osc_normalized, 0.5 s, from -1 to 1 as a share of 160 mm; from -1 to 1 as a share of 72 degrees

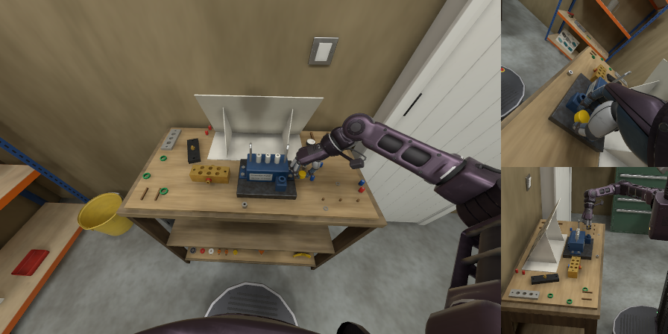R 478 -124 118, 0 -1 -100, -1 100 -1, 17, tips 13 25 104, 20 53 105, 5 55 105, -8 35 47, -18 35 43. Base. Head 6 49. Camera 129 6 538, 65 7 -75, 11 -99 0

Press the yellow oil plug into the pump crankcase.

[-0.037, 0.324, 0.072, 0.003, 0.000, 0.031, 0.96, 0.000, 0.000, 0.000, 0.000, 0.000, 0.000, 0.000, 0.000, 0.000, 0.000, 0.000, 0.000, 0.000, 0.000, 0.000, 0.000, 0.000, 0.000, 0.000, 0.000]
